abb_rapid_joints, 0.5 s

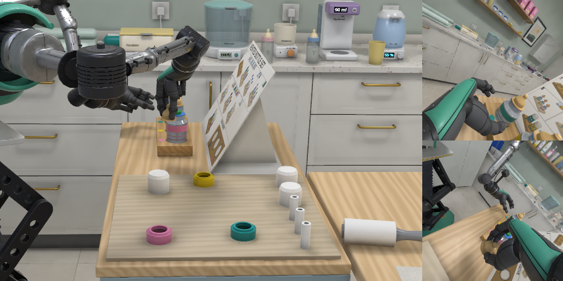R joints 88 84 -84 112 120 -70 -57, 391 -277 146, 0 0 -100, 17 99 0, 24, tips 15 26 124, 24 65 126, 6 65 125, -10 42 56, -22 42 51. L joints 109 4 -137 114 -155 92 38, 504 -5 89, 80 -47 -36, -51 -86 -1, 66, tips 15 -6 124, 24 -87 126, 6 -87 125, -10 -40 66, -22 -39 60. Torso joints 312. Base. Camera -542 -1703 642, 57 76 -32, 80 -59 2
T_ROB_R: MoveAbsJ [88.5,84.4,-83.5,112.4,120.4,-70.0,-57.4], vmax, fine, tool0;
T_ROB_R: g_MoveTo 23.5;
T_ROB_R: Set_thumb [15.3,26.2,124.4];
T_ROB_R: Set_index [23.5,64.6,125.6];
T_ROB_R: Set_middle [6.2,64.8,125.3];
T_ROB_R: Set_ring [-10.0,41.9,56.0];
T_ROB_R: Set_little [-22.0,42.1,50.5];
T_ROB_L: MoveAbsJ [108.7,3.7,-137.1,113.5,-155.3,92.1,38.3], vmax, fine, tool0;
T_ROB_L: g_MoveTo 65.9;
T_ROB_L: Set_thumb [15.1,-6.3,124.4];
T_ROB_L: Set_index [23.6,-86.9,125.6];
T_ROB_L: Set_middle [5.8,-87.5,125.1];
T_ROB_L: Set_ring [-10.0,-40.2,66.3];
T_ROB_L: Set_little [-21.7,-39.3,59.7];
Set_torso [312.0];
Set_base [0.0,0.0,0.0];

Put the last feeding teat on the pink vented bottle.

T_ROB_R: MoveAbsJ [93.4,64.3,-87.0,100.2,117.4,-67.0,-49.4], vmax, fine, tool0;
T_ROB_R: g_MoveTo 9.1;
T_ROB_R: Set_thumb [16.1,36.4,122.2];
T_ROB_R: Set_index [22.5,58.4,124.1];
T_ROB_R: Set_middle [6.1,60.9,123.5];
T_ROB_R: Set_ring [-10.5,41.4,56.8];
T_ROB_R: Set_little [-21.5,41.7,50.6];
T_ROB_L: MoveAbsJ [108.5,3.6,-137.3,113.4,-155.4,92.1,38.5], vmax, fine, tool0;
T_ROB_L: g_MoveTo 66.4;
T_ROB_L: Set_thumb [15.2,-6.0,124.4];
T_ROB_L: Set_index [23.6,-87.1,125.6];
T_ROB_L: Set_middle [5.8,-87.7,125.1];
T_ROB_L: Set_ring [-10.1,-40.2,65.8];
T_ROB_L: Set_little [-21.4,-39.3,59.3];
Set_torso [313.5];
Set_base [-0.1,-0.1,0.0];
